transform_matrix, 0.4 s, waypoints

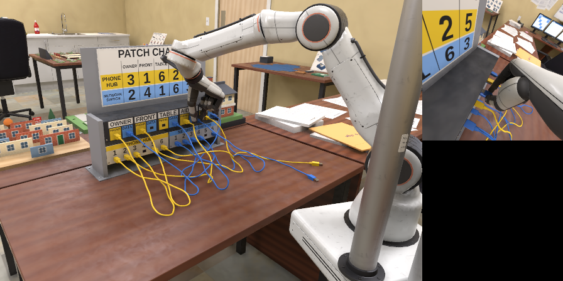R 651 328 156, 22 10 -97, 46 -89 1, 1, tips 22 49 177, 23 80 179, 10 64 88, -15 62 79, -31 59 72. Base. Camera -485 611 508, 90 -26 -36, -27 -96 2
matrix: 0.862 0.458 0.217 0.651 0.447 -0.889 0.101 0.328 0.239 0.010 -0.971 0.156; gripper: 0.001; thumb: 0.022 0.049 0.177; index: 0.023 0.080 0.179; middle: 0.010 0.064 0.088; ring: -0.015 0.062 0.079; little: -0.031 0.059 0.072
base: 0.000 0.000 0.000

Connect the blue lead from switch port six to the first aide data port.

matrix: 0.883 0.411 0.228 0.657 0.400 -0.912 0.094 0.331 0.247 0.009 -0.969 0.155; gripper: 0.000; thumb: 0.023 0.067 0.171; index: 0.026 0.061 0.172; middle: 0.009 0.064 0.088; ring: -0.015 0.062 0.078; little: -0.031 0.060 0.072
